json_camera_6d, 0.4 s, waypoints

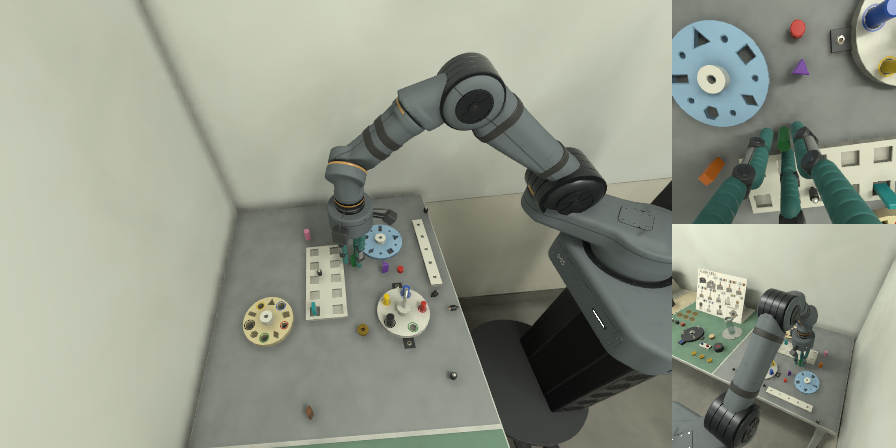R 46 88 826, 8 66 75, 61 56 -56, 27. Base. Camera 711, -9 -66 -74
{"arm": {"position": [0.046, 0.088, 0.826], "rotation": [0.792, -0.498, 0.353, 0.605, 0.562, -0.563], "gripper": 0.027}, "base": [0.000, 0.000, 0.000]}

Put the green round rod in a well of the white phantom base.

{"arm": {"position": [0.046, 0.088, 0.826], "rotation": [0.792, -0.497, 0.354, 0.605, 0.563, -0.564], "gripper": 0.009}, "base": [0.000, 0.000, 0.000]}
